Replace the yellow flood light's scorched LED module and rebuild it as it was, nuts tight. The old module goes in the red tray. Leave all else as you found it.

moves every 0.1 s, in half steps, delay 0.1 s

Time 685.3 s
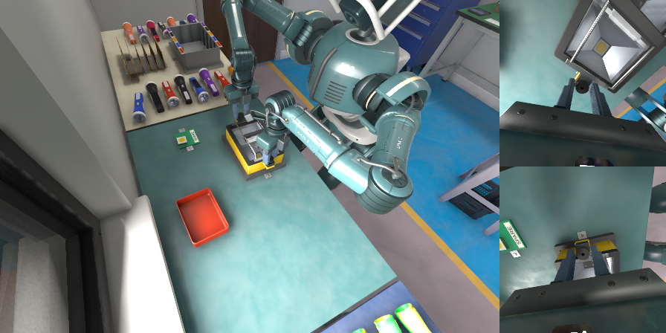C553 R501654423500600500590500544029e491574492 L525654372500600500569500572030e572603313

hold
R500500500500500500471 L500500500500500500470
hold
hold
hold
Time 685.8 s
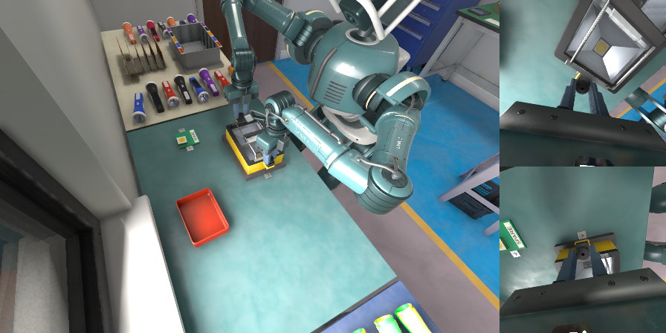C553 R501654423500600500590500544023e491574492 L525654372500600499569500572022e572603313

R500500500500476500500 L500500500500476500500
R500500500500434500500 L500500500502434501500e502490501
R500500500501406498500 L500500500502406501500
R502500501501398498500 L500500500502396501500
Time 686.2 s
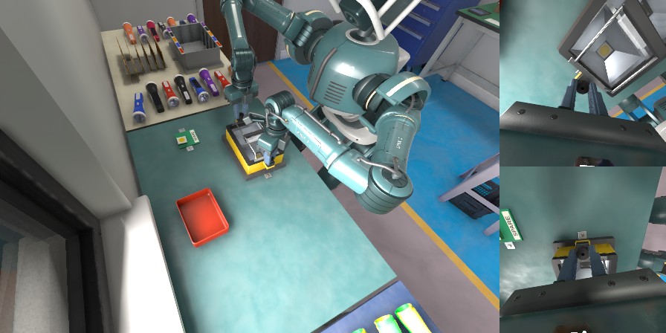C553 R501654423500600500578500562022e491575493 L525654372500600500551500586021e572602313

R502500501501396498500e494514504 L502500501502394501500
R502500501501394498500 L502500501502394501500
R502500501503394499500 L502500501501394503500
R502500501503394499500 L501500503501394503500e502488501
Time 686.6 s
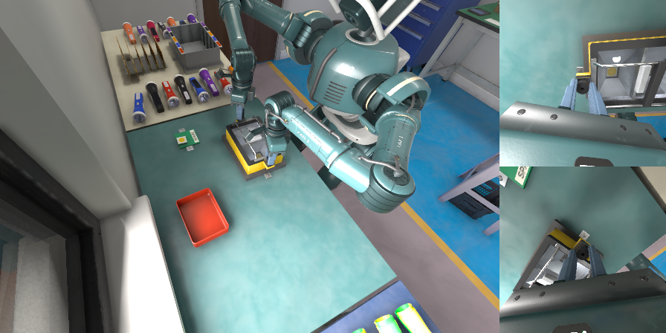C553 R501654423500600499512501599022e489579494 L525654371501600500476500597021e572601313

R504500502503396499500 L501498503499394502500
R503500504503396499500e497510496 L501498503499394502500
R503500504503394499500 L501498503499394502500
R503500504504394500500 L500498504499394502500
